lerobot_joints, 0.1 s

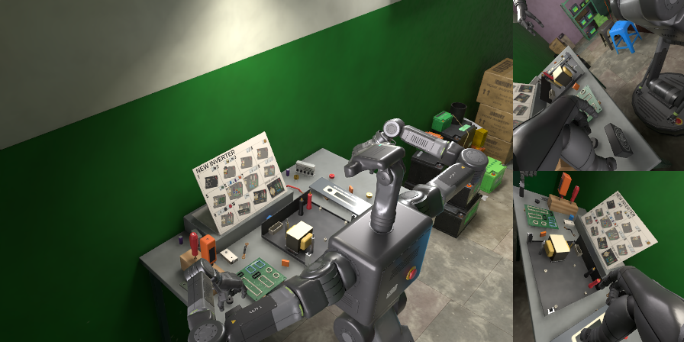R joints 67 98 -58 107 116 -66 -34, 355 -440 273, 0 0 -100, 76 65 0, 49, tips 15 3 124, 15 90 125, 6 44 75, -10 40 66, -22 39 59. L joints 57 76 -71 111 113 -65 -72, 324 276 103, 0 0 -100, 11 99 0, 49, tips 15 -3 124, 15 -91 125, 6 -43 74, -10 -40 66, -21 -39 60. Torso joints 362. Base. Camera -497 940 1375, 59 -56 -57, -69 -72 -1
{"right_j1.pos": 66.9, "right_j2.pos": 98.4, "right_j3.pos": -57.7, "right_j4.pos": 106.8, "right_j5.pos": 115.7, "right_j6.pos": -66.2, "right_j7.pos": -33.9, "right_grip.pos": 51, "right_thumb_x.pos": 15.4, "right_thumb_y.pos": 3.0, "right_thumb_z.pos": 124.1, "right_index_x.pos": 14.8, "right_index_y.pos": 90.1, "right_index_z.pos": 125.3, "right_middle_x.pos": 5.9, "right_middle_y.pos": 43.7, "right_middle_z.pos": 74.5, "right_ring_x.pos": -10.0, "right_ring_y.pos": 40.1, "right_ring_z.pos": 65.8, "right_little_x.pos": -21.6, "right_little_y.pos": 38.7, "right_little_z.pos": 59.5, "left_j1.pos": 56.8, "left_j2.pos": 75.9, "left_j3.pos": -71.3, "left_j4.pos": 111.5, "left_j5.pos": 113.3, "left_j6.pos": -64.5, "left_j7.pos": -72.4, "left_grip.pos": 51, "left_thumb_x.pos": 15.2, "left_thumb_y.pos": -3.3, "left_thumb_z.pos": 124.1, "left_index_x.pos": 14.8, "left_index_y.pos": -90.5, "left_index_z.pos": 125.2, "left_middle_x.pos": 6.2, "left_middle_y.pos": -43.4, "left_middle_z.pos": 74.4, "left_ring_x.pos": -9.9, "left_ring_y.pos": -40.1, "left_ring_z.pos": 66.3, "left_little_x.pos": -21.1, "left_little_y.pos": -39.4, "left_little_z.pos": 59.5, "t1.pos": 362.1, "forward.pos": 0.0, "left.pos": 0.0, "turn_left.pos": 0.0}

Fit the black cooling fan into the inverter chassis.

{"right_j1.pos": 66.9, "right_j2.pos": 98.4, "right_j3.pos": -57.7, "right_j4.pos": 106.8, "right_j5.pos": 115.6, "right_j6.pos": -66.2, "right_j7.pos": -33.9, "right_grip.pos": 51, "right_thumb_x.pos": 15.4, "right_thumb_y.pos": 3.3, "right_thumb_z.pos": 124.2, "right_index_x.pos": 14.9, "right_index_y.pos": 90.0, "right_index_z.pos": 125.3, "right_middle_x.pos": 5.7, "right_middle_y.pos": 43.9, "right_middle_z.pos": 74.7, "right_ring_x.pos": -10.0, "right_ring_y.pos": 40.0, "right_ring_z.pos": 65.7, "right_little_x.pos": -21.4, "right_little_y.pos": 38.6, "right_little_z.pos": 59.6, "left_j1.pos": 56.0, "left_j2.pos": 75.4, "left_j3.pos": -71.7, "left_j4.pos": 111.0, "left_j5.pos": 112.9, "left_j6.pos": -63.8, "left_j7.pos": -73.2, "left_grip.pos": 52, "left_thumb_x.pos": 15.2, "left_thumb_y.pos": -2.3, "left_thumb_z.pos": 124.1, "left_index_x.pos": 14.8, "left_index_y.pos": -91.5, "left_index_z.pos": 125.2, "left_middle_x.pos": 6.2, "left_middle_y.pos": -43.4, "left_middle_z.pos": 74.5, "left_ring_x.pos": -10.0, "left_ring_y.pos": -40.1, "left_ring_z.pos": 66.3, "left_little_x.pos": -20.8, "left_little_y.pos": -39.5, "left_little_z.pos": 59.7, "t1.pos": 362.1, "forward.pos": 0.1, "left.pos": 0.0, "turn_left.pos": 0.0}
